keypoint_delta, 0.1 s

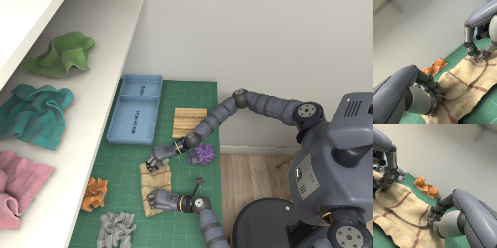R -150 1039 583, -54 79 -28, -76 -60 -24, 0, tips 16 42 123, 24 55 125, 7 54 125, -10 43 57, -21 41 52. L -130 1038 438, -56 82 14, 79 57 -20, 0, tips 16 -41 123, 24 -55 125, 6 -53 124, -10 -41 60, -21 -40 55. Base. Camera 1840, 0 78 63, 100 0 0

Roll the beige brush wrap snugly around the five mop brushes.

R496500499503503502496498500t500503499i499499500m500498499r500500500l500500500 L496500500503503498496498500t500499500i500501500m500500500r500500500l501500500 B500500500
